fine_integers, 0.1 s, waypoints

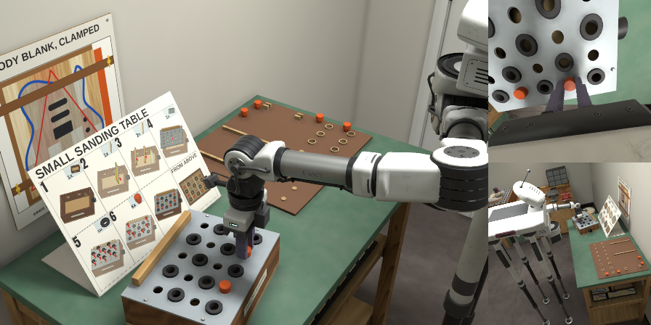R 501 422 964, 1 0 -100, 20 -98 0, 22. Base. Camera 19 1117 1758, 47 -68 -57, -82 -57 0
50099,42250,96411,-31218,-3178,-107,2190,0,0,0

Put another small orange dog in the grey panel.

50101,42245,96055,-31264,-3120,-17,48,-73,-6,3
